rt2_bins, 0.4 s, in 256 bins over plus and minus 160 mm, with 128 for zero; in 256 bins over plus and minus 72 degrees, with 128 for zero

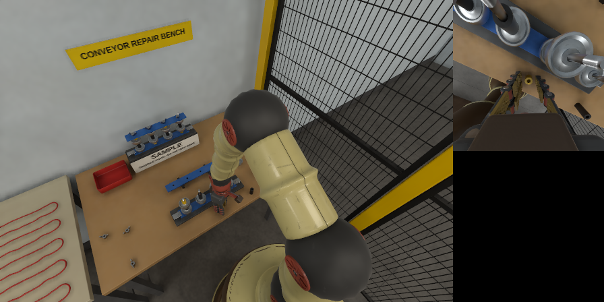R 426 69 25, 0 0 -100, 71 -70 0, 32. Base. Camera 49 170 937, 59 -19 -79, -30 -95 0

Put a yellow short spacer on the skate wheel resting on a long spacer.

0 128 128 128 128 128 128 240 128 128 128
